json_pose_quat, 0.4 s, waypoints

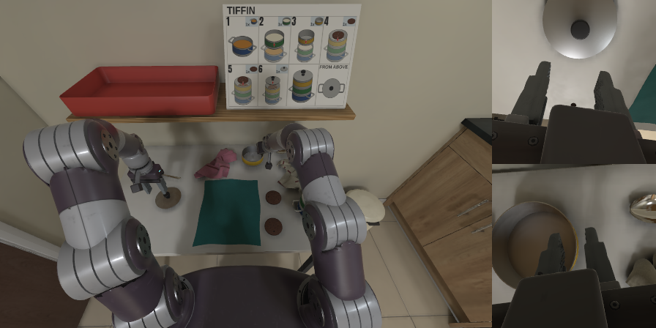R 680 -89 72, 61 9 -79, 16 -99 1, 25. L 419 344 115, -1 -1 -100, 0 -100 1, 50. Base. Head 0 48. Camera 22 1 705, 67 0 -74, 0 -100 0
{"right": {"position": [0.680, -0.089, 0.072], "rotation": [0.022, -0.943, -0.075, -0.323], "gripper": 0.025}, "left": {"position": [0.419, 0.344, 0.115], "rotation": [0.003, 1.000, 0.000, -0.005], "gripper": 0.050}, "base": [0.000, 0.000, 0.000], "head": [-0.001, 0.838]}

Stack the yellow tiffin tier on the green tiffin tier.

{"right": {"position": [0.692, -0.089, 0.061], "rotation": [0.022, -0.942, -0.075, -0.326]}}
